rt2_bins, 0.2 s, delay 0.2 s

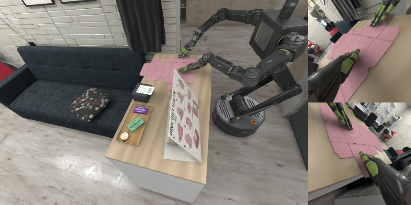R 566 -212 -19, 6 3 -100, 86 50 7, 31, tips 55 104 75, 26 143 98, 4 156 99, -17 145 97, -40 120 89. L 582 68 -16, 4 -2 -100, -86 51 -5, 30, tips 56 -104 74, 26 -142 99, 4 -155 99, -18 -145 97, -40 -123 85. Base. Camera 768 1011 761, 12 -65 -75, -99 -2 -13

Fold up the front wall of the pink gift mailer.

0 128 128 128 128 128 128 180 128 128 128 128 128 128 128 128 128 128 128 128 128 128 128 127 128 128 128 128 128 181 128 128 128 128 128 127 129 129 129 128 128 128 128 128 128 128 128 128
